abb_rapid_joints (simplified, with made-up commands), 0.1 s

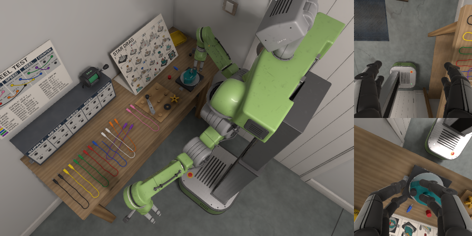R joints 11 -9 36 88 118 150 -8, 448 -266 101, 0 0 -100, -43 90 0, 26, tips 18 -21 147, 18 21 146, -18 21 147, -18 -21 147. L joints 80 -25 79 62 114 156 -146, 151 566 190, 1 -1 -100, 100 0 1, 126, tips 18 74 147, 18 -74 147, -18 -74 147, -18 74 147. Torso joints 798. Base. Camera -26 639 1309, 26 -39 -88, -79 -62 4
T_ROB_R: MoveAbsJ [10.6,-9.5,35.6,87.6,118.1,150.0,-7.7], v10, fine, tool0;
T_ROB_R: g_MoveTo 26.1;
T_ROB_R: Set_thumb [18.0,-21.0,147.0];
T_ROB_R: Set_index [18.4,21.1,146.3];
T_ROB_R: Set_middle [-18.4,20.7,146.8];
T_ROB_R: Set_ring [-18.4,-20.6,146.8];
T_ROB_L: MoveAbsJ [79.7,-25.3,79.4,61.6,113.5,156.1,-146.4], v10, fine, tool0;
T_ROB_L: g_MoveTo 126.1;
T_ROB_L: Set_thumb [18.4,74.0,146.6];
T_ROB_L: Set_index [18.4,-74.1,146.5];
T_ROB_L: Set_middle [-18.4,-74.1,146.5];
T_ROB_L: Set_ring [-18.4,74.1,146.5];
Set_torso [797.9];
Set_base [0.0,0.0,0.0];

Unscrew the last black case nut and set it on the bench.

T_ROB_R: MoveAbsJ [10.7,-8.2,31.3,88.7,122.0,145.3,-3.9], v200, fine, tool0;
T_ROB_R: g_MoveTo 25.2;
T_ROB_R: Set_thumb [18.0,-19.1,147.0];
T_ROB_R: Set_index [18.4,20.1,146.3];
T_ROB_R: Set_middle [-18.4,19.2,146.7];
T_ROB_R: Set_ring [-18.4,-19.3,146.8];
T_ROB_L: MoveAbsJ [79.7,-25.4,79.4,61.6,113.6,156.1,-146.5], v10, fine, tool0;
